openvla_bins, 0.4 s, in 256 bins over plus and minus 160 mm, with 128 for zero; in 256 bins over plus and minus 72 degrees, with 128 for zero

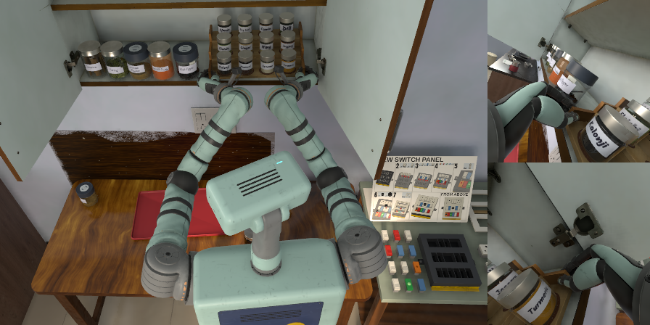R 191 -294 1321, -5 -60 80, 100 -6 2, 2, tips 13 31 104, 18 45 106, 5 46 105. L -107 -285 1327, 5 -60 80, 100 0 -6, 2, tips 13 -33 104, 18 -48 106, 4 -48 105. Base. Camera 2267, -4 -69 -73

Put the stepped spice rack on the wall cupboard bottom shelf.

128 128 128 128 128 128 10 123 100 144 130 150 140 129 139 134 127 128 128 128 128 128 10 124 154 143 130 107 139 128 118 133 128 128 128
